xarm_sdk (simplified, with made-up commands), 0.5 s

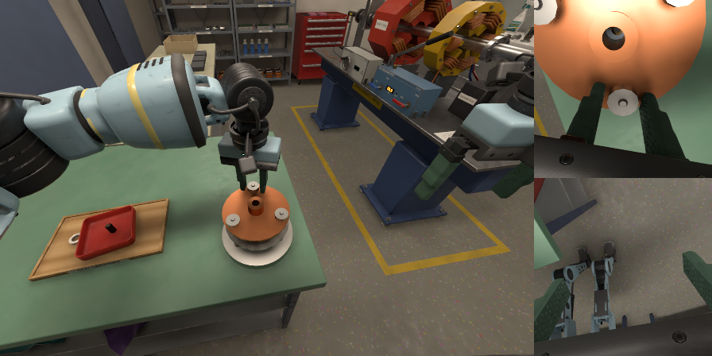R 376 -300 231, -1 0 -100, 0 -100 0, 110. L 499 19 119, 0 0 -100, 22 97 0, 35. Base. Camera 189 -3 450, 71 -2 -70, -3 -100 0
right.set_servo_cartesian([376.2, -300.3, 231.5, -180.0, 0.3, 0.0])
right.set_gripper_position(850)
left.set_servo_cartesian([499.1, 19.1, 119.1, 180.0, -0.1, 167.0])
left.set_gripper_position(270)
base.move(0.0, 0.0, 0.0)

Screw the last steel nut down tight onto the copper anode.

left.set_servo_cartesian([499.7, 19.1, 119.3, 179.9, 0.0, 225.4])
base.move(-0.1, 0.0, 0.0)
